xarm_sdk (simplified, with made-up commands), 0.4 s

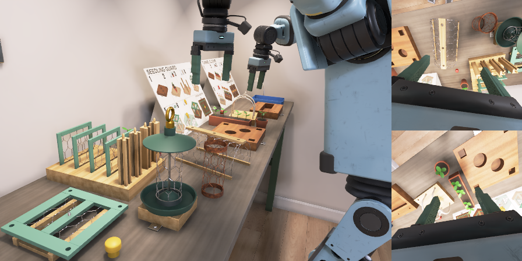R 471 -134 1038, 9 2 -100, -13 99 1, 76. L 329 294 1121, 1 -1 -100, -1 100 -1, 110. Base. Camera -190 860 1225, 67 -67 -32, -69 -72 4
right.set_servo_cartesian([471.1, -133.6, 1037.9, 179.6, 5.2, -172.3])
right.set_gripper_position(587)
left.set_servo_cartesian([329.0, 293.5, 1121.2, -179.6, 0.6, -179.5])
left.set_gripper_position(850)
base.move(0.0, 0.0, 0.0)

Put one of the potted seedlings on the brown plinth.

right.set_servo_cartesian([431.9, -171.1, 981.1, 180.2, 9.6, -165.2])
left.set_servo_cartesian([329.1, 293.5, 1121.2, -179.7, 0.6, -179.5])
base.move(-0.1, 0.1, 0.0)
